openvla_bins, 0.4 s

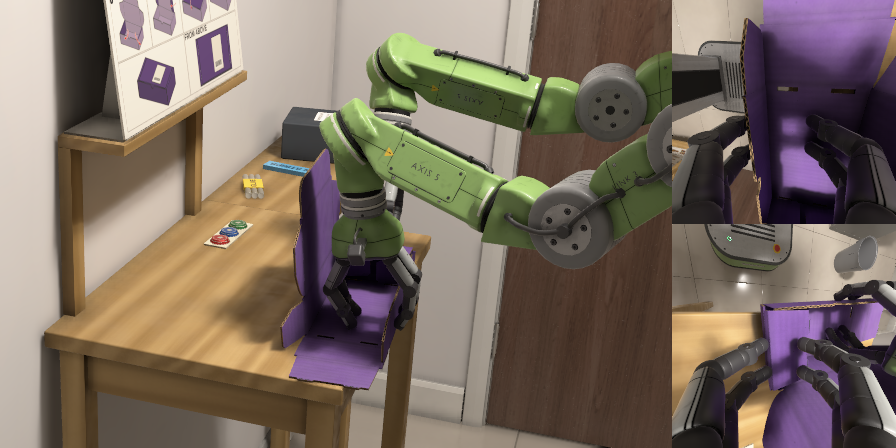R 57 18 1626, -14 99 -3, -17 -5 -98, 31, tips 18 -24 146, 18 22 146, -18 23 146, -18 -22 146. L 55 120 1506, 12 92 38, -97 2 25, 48, tips 18 31 146, 18 -33 147, -18 -33 147, -18 33 147. Base. Camera 1498, 6 -93 -36

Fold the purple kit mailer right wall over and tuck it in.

126 141 126 171 134 120 70 128 129 128 128 128 128 128 127 128 128 129 128 128 128 128 128 128 128 113 128 128 128 128 128 128 128 128 128 128 128 128 128 128 128
